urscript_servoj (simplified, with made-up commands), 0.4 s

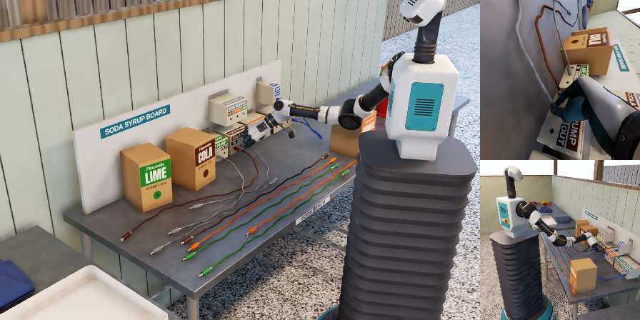R joints 26 31 61 62 -48 -101, 590 -456 67, 56 -34 -75, 51 86 0, 0, tips 20 37 125, 17 54 126, 6 44 67, -10 41 60, -21 40 54. Torso joints 432. Base. Camera 307 1679 1053, 13 -89 -44, -99 -15 1
servoj([0.4516, 0.5331, 1.0717, 1.0845, -0.8385, -1.7618])
rq_move(255)
set_thumb([0.020, 0.037, 0.125])
set_index([0.017, 0.054, 0.126])
set_middle([0.006, 0.044, 0.067])
set_ring([-0.010, 0.041, 0.060])
set_little([-0.021, 0.040, 0.054])
set_torso([0.432])
set_base([0.000, 0.000, 0.0000])

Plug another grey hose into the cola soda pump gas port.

servoj([0.4853, 0.5349, 1.0217, 1.0984, -0.8252, -1.8032])
set_thumb([0.016, 0.047, 0.122])
set_index([0.017, 0.047, 0.123])
set_base([0.000, 0.000, -0.0001])
